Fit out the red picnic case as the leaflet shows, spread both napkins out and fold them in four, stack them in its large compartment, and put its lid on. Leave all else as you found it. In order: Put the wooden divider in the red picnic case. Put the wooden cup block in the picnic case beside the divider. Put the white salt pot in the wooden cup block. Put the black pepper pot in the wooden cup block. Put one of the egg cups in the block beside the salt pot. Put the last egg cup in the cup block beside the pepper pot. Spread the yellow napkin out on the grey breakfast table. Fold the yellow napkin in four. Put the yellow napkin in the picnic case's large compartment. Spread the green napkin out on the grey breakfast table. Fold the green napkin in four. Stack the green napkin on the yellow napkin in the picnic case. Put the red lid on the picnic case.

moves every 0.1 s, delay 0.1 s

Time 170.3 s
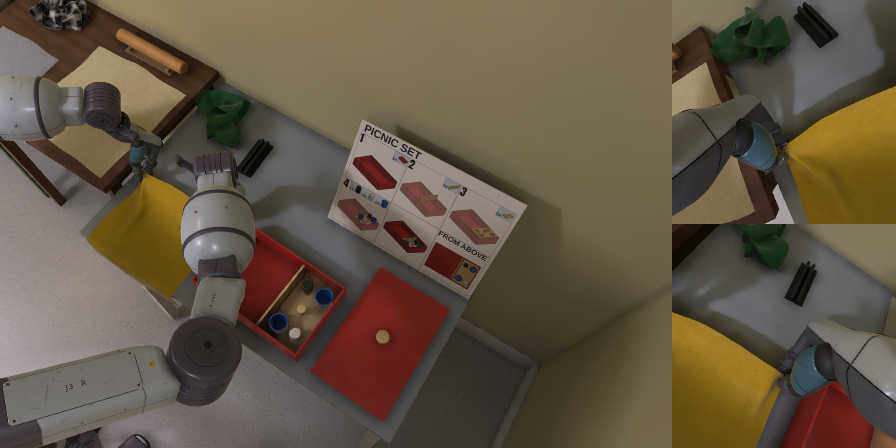C563 R424814403464585460546553572000t520549653i529561654m507558653e445726294 L371814437479584451454447429000t516447652i530440654m506435656e260733417

hold
R506499510501500499500 L506498510501500499500
R511496517503500497500 L511496518504500498500
R507489512508500494500e505493495 L508489512508500494500
R499483498513500491500e514491473 L498484498513500491500
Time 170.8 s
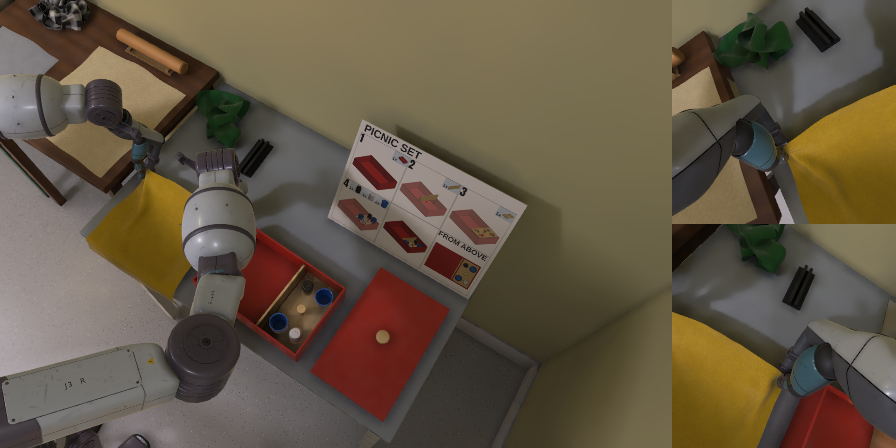C563 R427813408466586463547550573000t520549653i529561654m507558653e445725295 L374813442480586454453450427000t516447652i530440654m506435656e261732418

R491478485516500490500e518491459 L489478485516500489500
R487475480517500490500 L487475479516500489500
R485475477517500490500 L485475476516500489500
R483475475516500490500 L484475474515500489500
R479472469516500490500 L480472469515500489500e456497496
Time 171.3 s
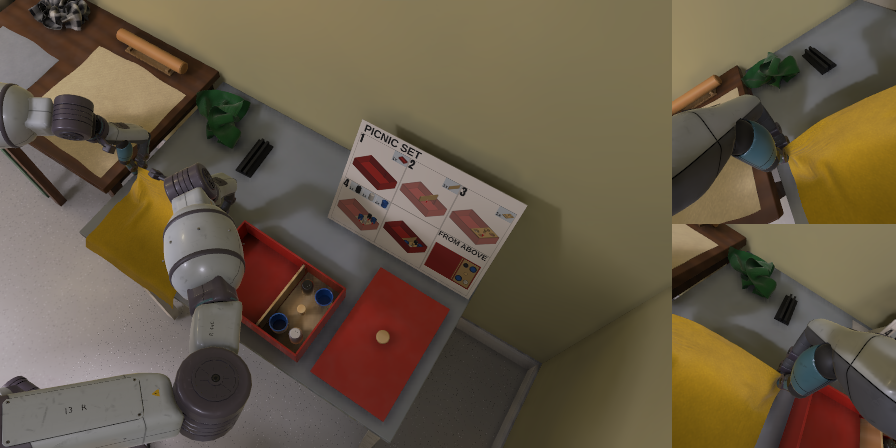C563 R423802401482598488553519583000t519548653i529560654m507557652e453722274 L369802435497598479447481417000t516448652i530440654m506435655e239731417

R475470463516500490500 L475470463515500489500e457498494
R472476458516500490500 L472475458516500490500e459502490
R472486458516500490500 L472486456516500490500e463510485
R474500461516500490500 L475499460516500489500e467516481
R476514463515500490500 L476513464515500489500e470522478
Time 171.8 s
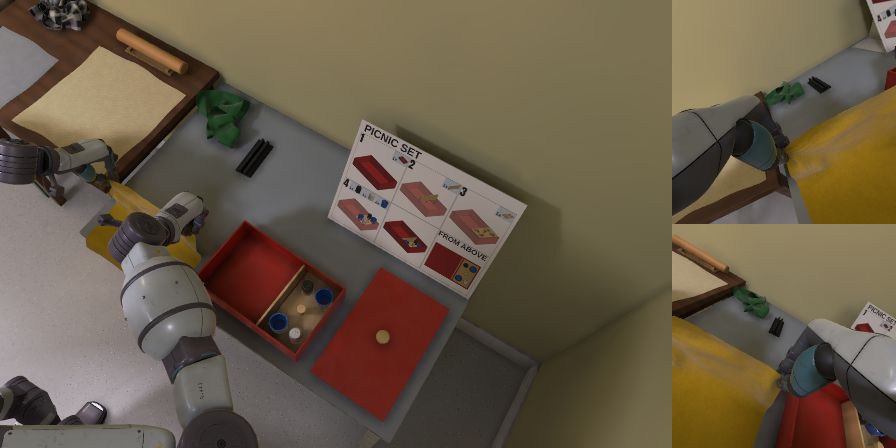C563 R411791384500599517554486583000t519548653i529560654m507557652e454723250 L358791418515599507446514417000t516448652i530441654m506435655e220733411

R477527465515500489500 L477526466515500490500e473528474
R479532468515500489500 L478531467515500490500e477529472
R482530473513500491500 L482529472513500491500e482525474
R486523479510500494500 L486523479510500494500e488519480
R493513489 L493514489
